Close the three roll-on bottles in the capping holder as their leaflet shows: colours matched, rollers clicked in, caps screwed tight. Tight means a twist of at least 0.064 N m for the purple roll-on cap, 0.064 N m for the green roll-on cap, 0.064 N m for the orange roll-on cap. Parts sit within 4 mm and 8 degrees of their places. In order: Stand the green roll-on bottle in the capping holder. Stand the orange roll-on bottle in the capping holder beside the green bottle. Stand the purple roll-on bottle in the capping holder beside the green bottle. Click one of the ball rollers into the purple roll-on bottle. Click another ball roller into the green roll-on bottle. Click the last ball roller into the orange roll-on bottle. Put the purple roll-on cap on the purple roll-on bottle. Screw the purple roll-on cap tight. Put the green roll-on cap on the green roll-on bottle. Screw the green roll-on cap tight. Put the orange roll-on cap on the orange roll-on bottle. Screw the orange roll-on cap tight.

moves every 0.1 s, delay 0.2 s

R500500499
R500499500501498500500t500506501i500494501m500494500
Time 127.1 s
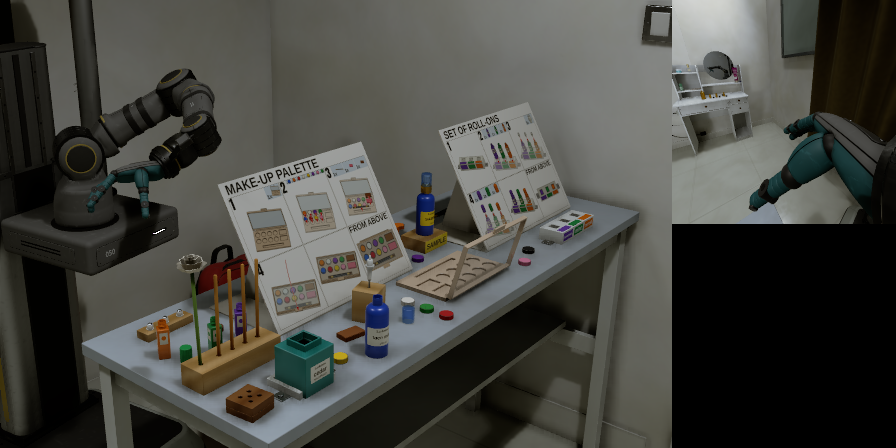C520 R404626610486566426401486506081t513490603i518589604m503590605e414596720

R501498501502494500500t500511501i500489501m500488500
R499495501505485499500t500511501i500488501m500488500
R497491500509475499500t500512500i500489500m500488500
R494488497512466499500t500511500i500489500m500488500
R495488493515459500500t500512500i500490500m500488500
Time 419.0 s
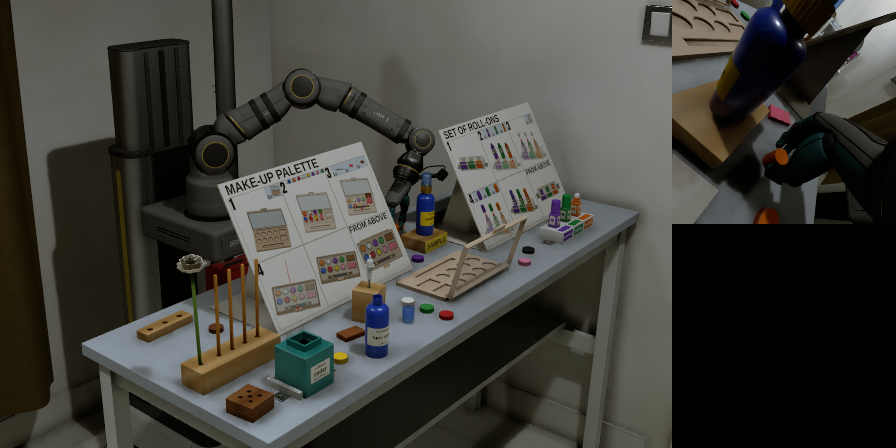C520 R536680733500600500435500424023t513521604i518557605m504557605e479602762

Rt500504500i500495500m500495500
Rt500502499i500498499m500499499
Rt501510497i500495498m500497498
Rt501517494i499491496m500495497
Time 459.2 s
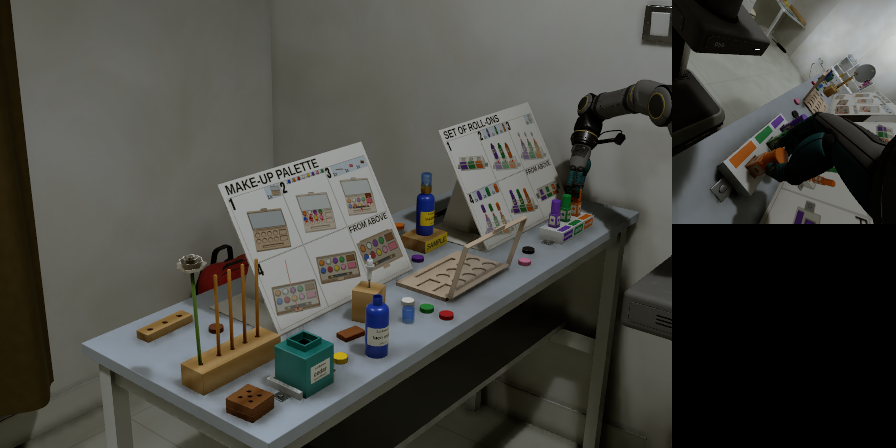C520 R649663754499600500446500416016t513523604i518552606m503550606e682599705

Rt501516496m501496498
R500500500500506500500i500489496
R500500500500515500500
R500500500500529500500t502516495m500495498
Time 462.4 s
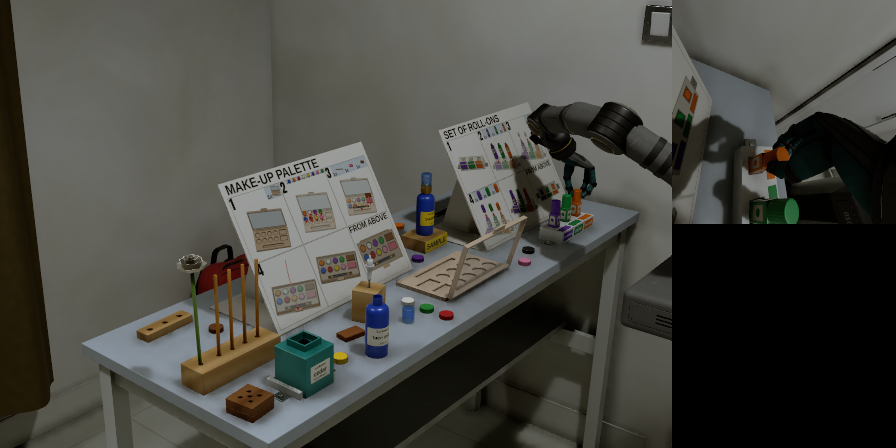C520 R649664754500600500600500509013t513525605i519551606m504551605e641603673

R501500500499515500500
R501500500499509500500
hold
Rt508520493i497486495
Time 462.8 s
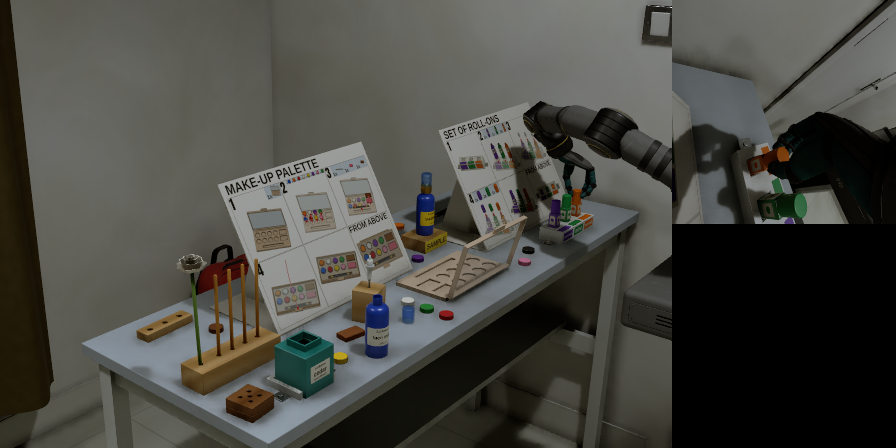C520 R649664754501600500599499486013t511526604i520551606m504551605e641608679

hold
hold
Rt506515495i499490496m500495498
Rt501504499i500497499m500499500
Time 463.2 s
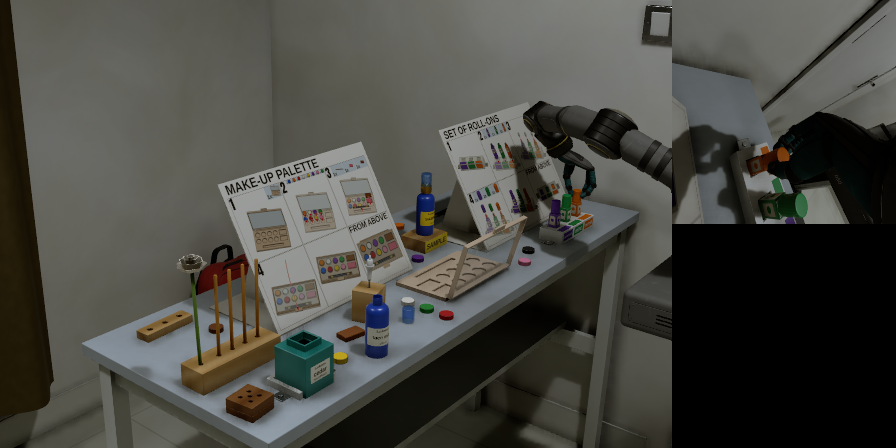C520 R649664754501600499599499484013t512525605i518551606m504551605e642608680

Rt499500500i501500500m500501500
Rt500499500i500501500m500502500
Rt500499500i500502500m500502500
Rt501498500i500503500m500503500
R500500500t501494500i500508500m500506500
Rt501494500i499509500m500506500
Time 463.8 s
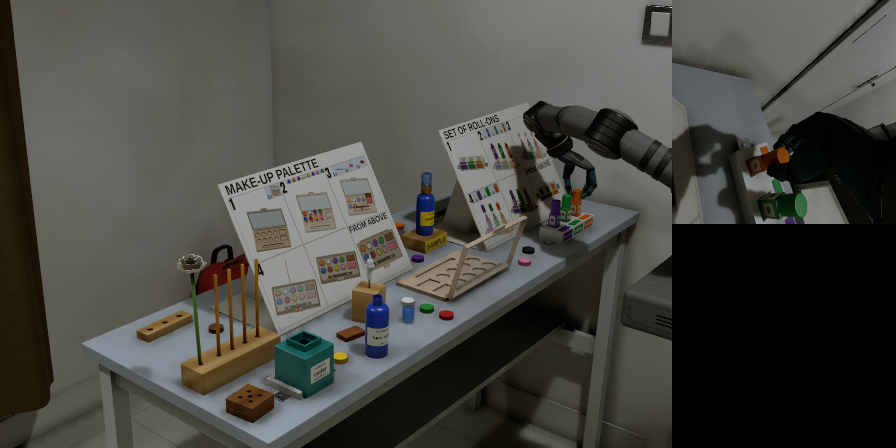C520 R649664754500600499599499484018t511523605i519553606m504554605e642608680

Rt501496500i499506500m500505500
Rt501499500
Ri500500499
hold
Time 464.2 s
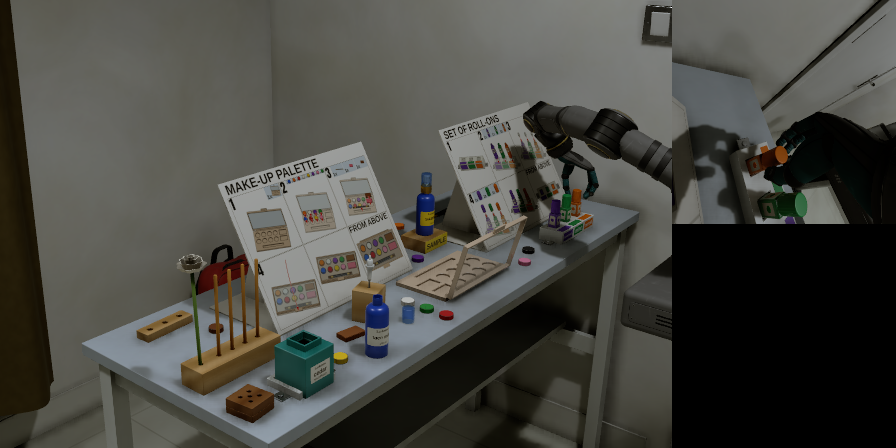C520 R649664754500600499599499484030t512517605i518561606m504560605e642608680

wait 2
R500494500t500497500i500503500m500503500
R500486500502499500500t500492500i500508501m500509500
R501474501509494499500t500491500i500509501m500509500
R502462501518487499500i500506500
R503451499527479499500
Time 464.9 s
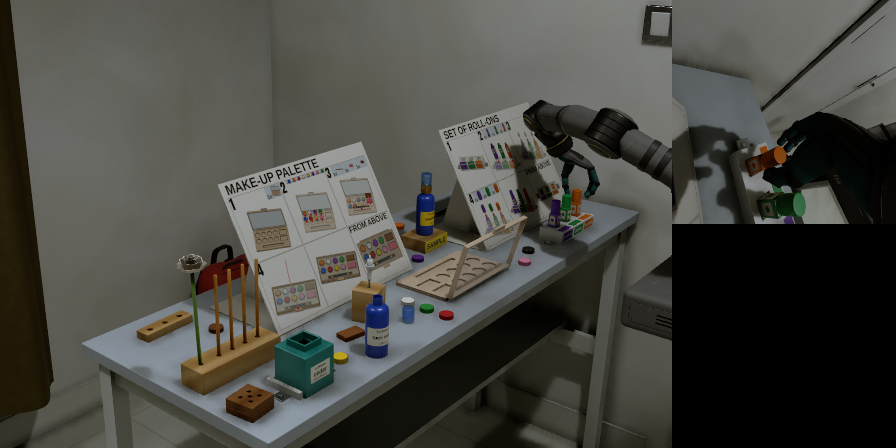C520 R649662754500600500599500485040t512513605i518566606m504566606e642606679

R503443497532473500500
R502442495531470502500
R502446495527470503500
R501458496519475503500
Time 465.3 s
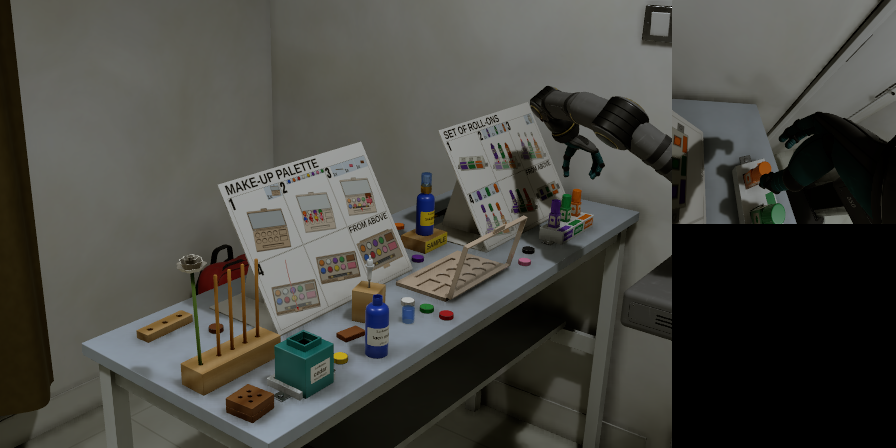C520 R650646755497596528600501507049t512508605i518570605m504570605e644595658

R500471497513482503500
R500484499
hold
hold
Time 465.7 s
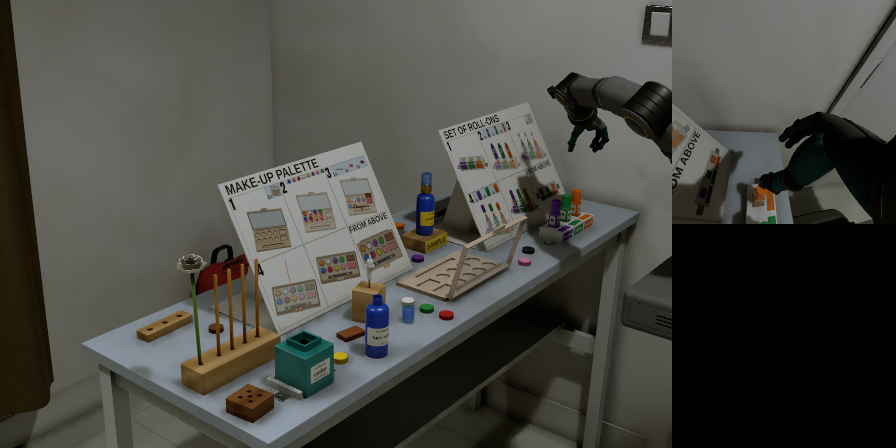C520 R649633754484588545594500533049t512508605i518570605m504570605e651587645

hold
hold
hold
hold
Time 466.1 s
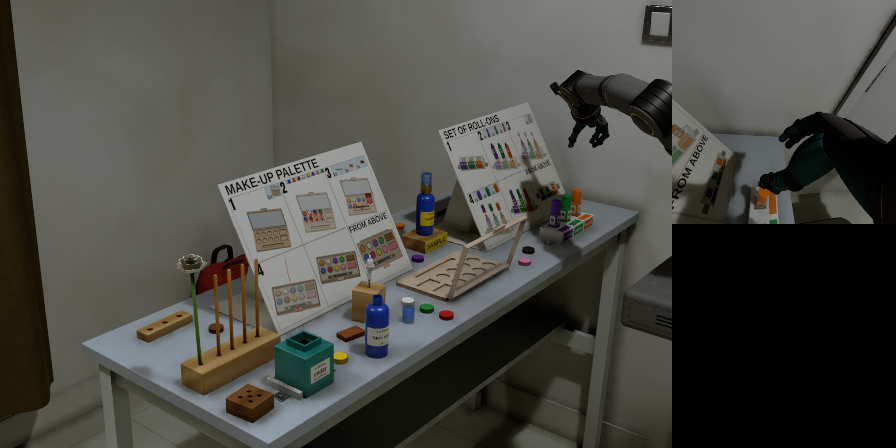C520 R649632754483587546594500535049t512508605i518570605m504570605e651587644

hold
hold
hold
hold
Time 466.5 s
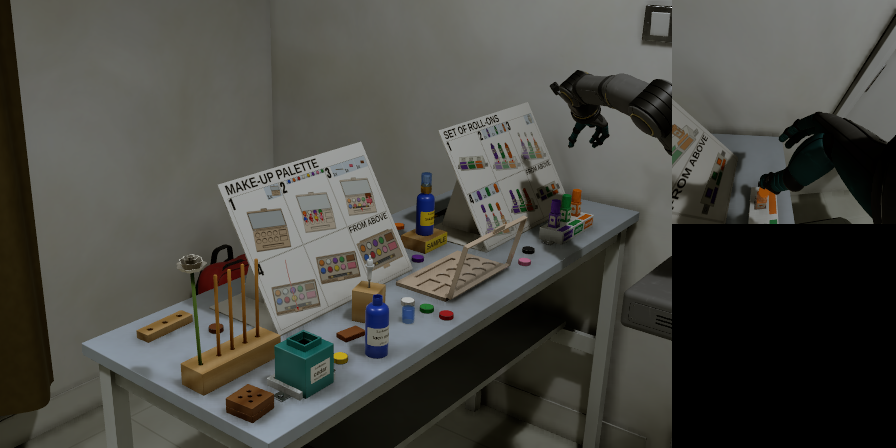C520 R649632754483587546594500535049t512508605i518570605m504570605e651587644

hold
hold
hold
hold
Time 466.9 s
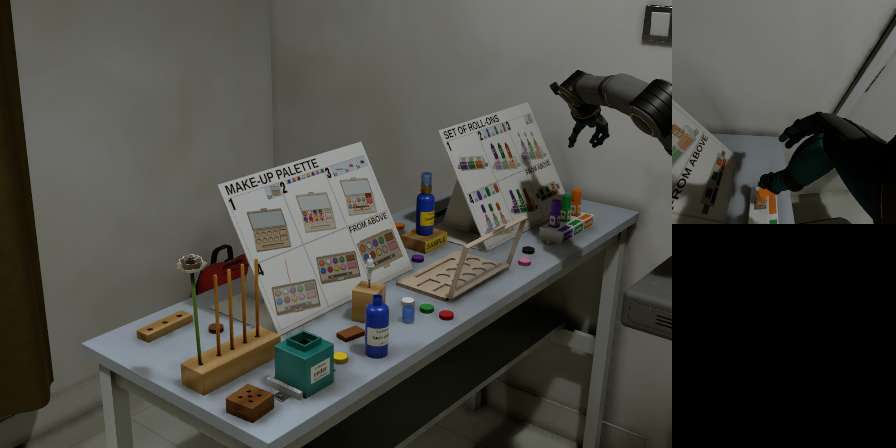C520 R649632754483587546594500535049t512508605i518570605m504570605e651587644

done
